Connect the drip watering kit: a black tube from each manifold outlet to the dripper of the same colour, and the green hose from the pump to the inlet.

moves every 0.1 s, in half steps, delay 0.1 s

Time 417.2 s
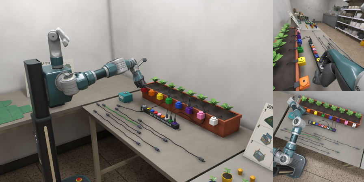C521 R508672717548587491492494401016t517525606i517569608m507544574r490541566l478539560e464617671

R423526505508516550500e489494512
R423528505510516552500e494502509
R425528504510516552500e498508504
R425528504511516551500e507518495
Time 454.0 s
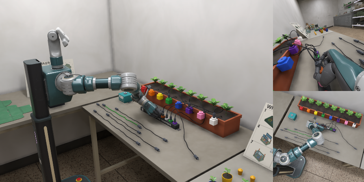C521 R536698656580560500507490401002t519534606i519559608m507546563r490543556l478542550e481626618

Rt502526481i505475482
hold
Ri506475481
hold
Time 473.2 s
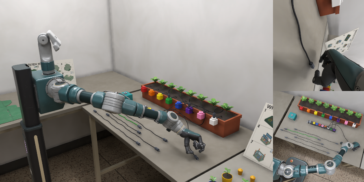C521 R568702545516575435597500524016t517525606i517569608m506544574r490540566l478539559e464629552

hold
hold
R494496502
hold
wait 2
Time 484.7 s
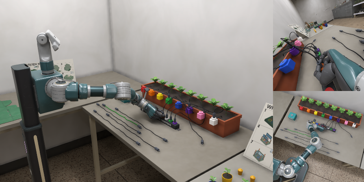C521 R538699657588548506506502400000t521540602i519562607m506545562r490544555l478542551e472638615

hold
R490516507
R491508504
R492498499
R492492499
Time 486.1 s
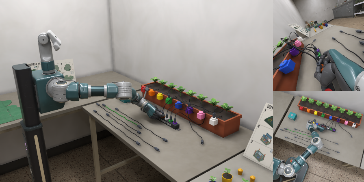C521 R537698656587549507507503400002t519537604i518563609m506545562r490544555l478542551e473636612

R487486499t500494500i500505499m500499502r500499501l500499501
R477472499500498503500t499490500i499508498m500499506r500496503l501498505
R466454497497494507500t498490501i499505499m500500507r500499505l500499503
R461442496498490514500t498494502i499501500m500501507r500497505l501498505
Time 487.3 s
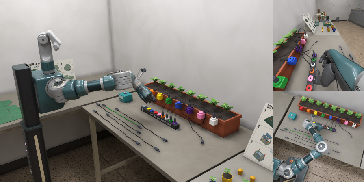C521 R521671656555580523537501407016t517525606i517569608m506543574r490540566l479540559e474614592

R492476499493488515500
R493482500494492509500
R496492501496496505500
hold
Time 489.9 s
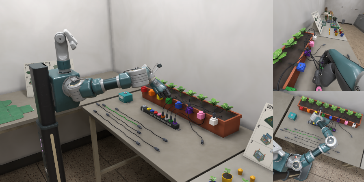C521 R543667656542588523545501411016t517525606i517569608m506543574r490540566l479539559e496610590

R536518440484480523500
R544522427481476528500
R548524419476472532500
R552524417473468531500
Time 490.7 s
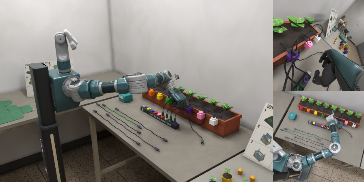C521 R560677625499600500574501433016t517525606i517569608m506543574r490540566l479539559e494614575

R552528417465470523500
R552528417462468522500
R550528418462468519500
R549534417461468518500e510520528
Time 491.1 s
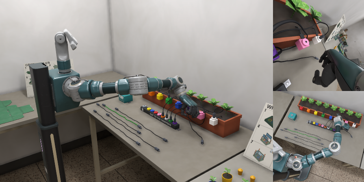C521 R570683606484595474587501450016t517525606i517569608m506543574r490540566l479539559e494616576

R548536419462470515500e508526529
R546542426459470512500e508542529
R538550436463472509500e508554526
R527556452470476506500
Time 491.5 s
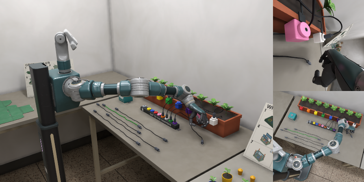C521 R580691589482583446595500469016t517525606i517569608m506543574r490540566l479539559e496621581

R517554468478484503500
R507544483488490501500
R503530493
R498514497
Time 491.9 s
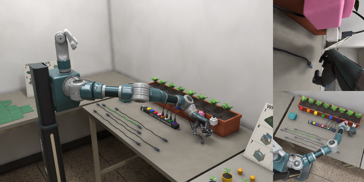C521 R584700583485574435598500479016t517525606i517569608m506543574r490540566l479539559e497630585

R496506501
hold
hold
hold
R497508500499502498500
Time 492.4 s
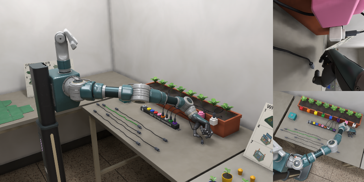C521 R584702582486574435598500479016t517525606i517569608m506543574r490540566l479539559e497631586

R498522497499504498500
R498532497499504498500
R497530500499504498500
R496522501
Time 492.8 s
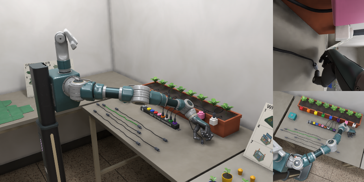C521 R584707582485574434597499476016t517525606i517569608m506543574r490540566l479539559e497634588

R496516501
hold
hold
R496502498t501502500i500497500
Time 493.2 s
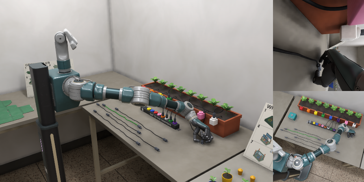C521 R584709582485574434597498476016t516525606i517569608m506543574r490540566l479539559e497637591

R495502496t501505500i501495500
hold
Ri501495500
Ri501496501
Ri500496501
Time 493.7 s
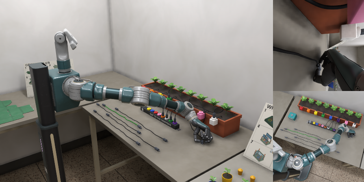C521 R584709582485574434597498476010t517529606i518565607m506543574r490540566l479539559e497637590

R494502499500500500500t500502501i500496501
Rt500503500i500495500
Rt501504500i501495500
Ri501495500
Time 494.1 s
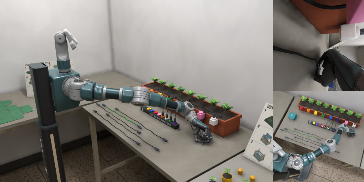C521 R584709581485574435597498476005t517532606i518561608m506543574r490540566l479539559e497637590

Rt501503498i501495498
Rt502514493i503486492m500500497r500500498l500501498
Rt503523486i505479485r500500497l500500497
R494502502t504524484i504477483m500500497
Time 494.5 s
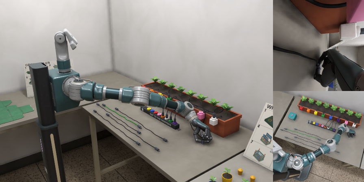C521 R584709581485574435597498475002t517534605i521559607m506543573r490540565l479539558e497637590

R495498503t504525484i502476483m500500497r500500497l501500498
R496482501t504524485m500500497r500500497l501501498
R494466499t503523486m500500497l501501498
R494458499t502520489i504479486m500500497r500500497l500500498
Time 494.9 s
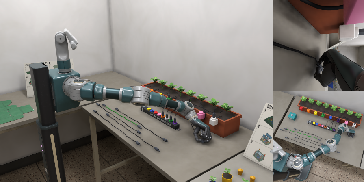C521 R584708582485574435597498476000t518536605i519558607m506543569r490540561l479540555e497636590

R494468499t502515492i504482489m500500497l500500498
R496486501t501511494i503486492m500500497r500500497l500500498
Rt501509495i502488493m500500497r500501497l500501498
Rm500500497l500501498
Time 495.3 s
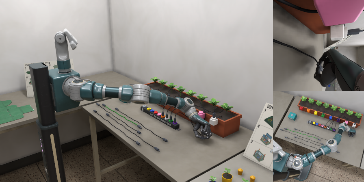C521 R584703581485574435597498476001t518535605i518558608m506543565r491540558l479540553e497633587

hold
R493488505m500501499r499501499l500501499
R490472510502500499500
R483452517506502498500
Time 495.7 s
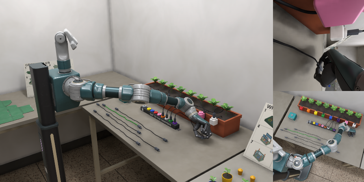C521 R584702582485574435597498476001t518535605i518558608m506544563r490541557l478541551e497632587

R473436521514506495500m500501500r500502499
R460422526520508493500
R446412528526512492500t501512494i503487492
R437408529528512490500t501515492i503485490
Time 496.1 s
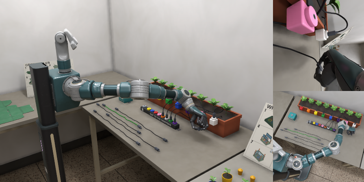C521 R578690587486581443596497472002t518535605i518558608m506545563r490543556l478542551e496624579

R429408528528512490500t502517490i504483488
R423414530528512490500t502520488i504481486
R419420535528512490500t503522487i505479484
R419430545528512490500t503524485i506477482
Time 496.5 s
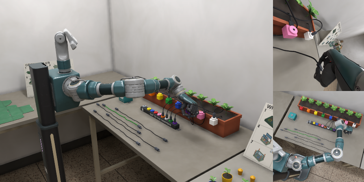C521 R565673594489591461593496464001t518535605i519558607m506545563r490543556l478542551e490615564

R421438555528512490500
R424446566528512488500
R425452575528512488500
R426458579526512489500e499480508
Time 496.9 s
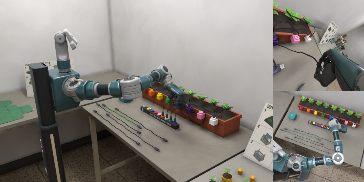C521 R550661606495598480590495456001t518536605i518558607m506545563r490543556l478542551e486612557

R429464584525512487500
R432468587524512486500
R433474589524512486500
R436478589525512487500
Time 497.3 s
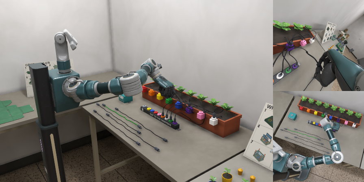C521 R537654624505600497585495448001t518536605i518558607m506545563r490543556l478542551e486608559

R438478593526510484500t502522486i505478483
R439480594526510484500t502519488i505479485
R440484596525510483500t501515492i504483489m500501499r499501499l500501499
R444488598525510483500t500511495i503486492m500501498e513476574
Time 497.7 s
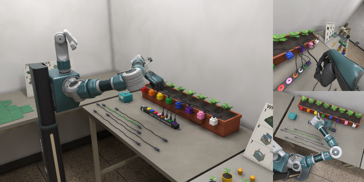C521 R526650643516598513580495440001t518536605i518558607m506545563r490543556l478542551e490605569

R449490602523510481500t500509496i503488493m500500499e507462583
R452494602522510482500e502460594
R456500604522510482500e495458601
R462506605523512481500e492470606
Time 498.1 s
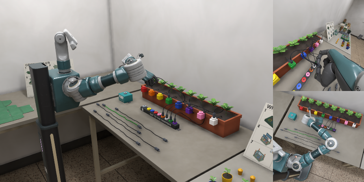C521 R517648665530592526575494434001t516535606i527556607m506545561r489543555l478543550e492599586

R467510606522512479500t503510495i493491494m500500501r500500501l500499501e485474611
R473516607521510478500e480484614
R480518607521510478500e479500615
R486526608519510479500t504511494
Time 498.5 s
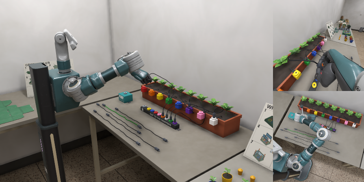C521 R513651687546581536569493428002t516535606i518557607m506545562r490543556l477542551e489593609

R492532606519510479500t504514492i503487491l501500500
R496538606520510476500t503513493i503488492
R499540603520510476500t503515492i503486491
R503546601518508477500t503518490i504484489
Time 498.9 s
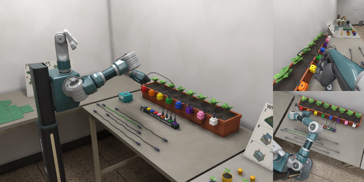C521 R513657709561568541562493422002t518534606i519557607m506545562r490543556l478542551e485599632

R507550593518508477500t503520488i504482488e463580590
R511552578515508480500t503523486i505480485e471598570
R515552556510506486500t503524484i505478483e480600548
R515544536504502492500t504524484e488582525
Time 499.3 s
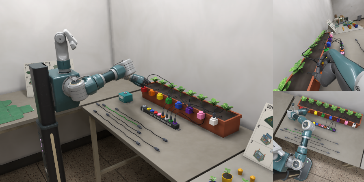C521 R516666727572554544556493417001t518535605i519557607m506545562r490543556l478542551e478614650

R514532520502500496500e493560515
R509520509t504522486i505479484
R504508502t503518490i504482488m500500499r500500499l500500499
Rt502514493i503485491m500501498r500501498l500501499
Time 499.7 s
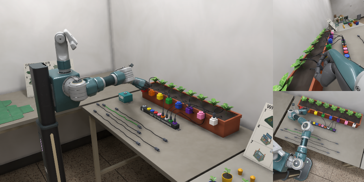C521 R518672731574551544555492417001t518536605i519557607m506545562r490543556l478542551e476627654

Rt501510495i502489494m500500499
hold
Rm500499501r500500501l501499501
hold
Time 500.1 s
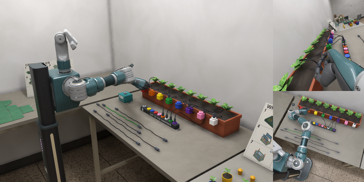C521 R519673731573551544555492417002t518535606i518557607m506546561r490544554l478543550e476627654

R499500498
hold
R498502497
hold
hold
